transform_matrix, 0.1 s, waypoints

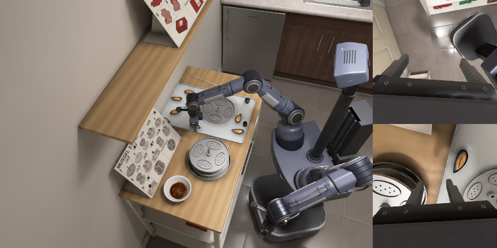R 581 -289 128, 0 0 -100, -25 -97 -1, 48. L 377 343 181, 6 -6 -100, -70 -71 0, 110. Base. Camera 664 682 1503, -2 -59 -81, -98 16 -10
right matrix: 0.968 -0.251 0.003 0.581 -0.251 -0.968 0.005 -0.289 0.001 -0.005 -1.000 0.128; gripper: 0.048
left matrix: 0.711 -0.700 0.065 0.377 -0.698 -0.714 -0.062 0.343 0.089 -0.001 -0.996 0.181; gripper: 0.110
base: 0.000 0.000 0.000

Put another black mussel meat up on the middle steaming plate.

right matrix: 0.950 -0.312 0.003 0.582 -0.312 -0.950 0.002 -0.318 0.002 -0.003 -1.000 0.122
left matrix: 0.719 -0.693 0.061 0.377 -0.690 -0.721 -0.059 0.344 0.085 0.000 -0.996 0.180
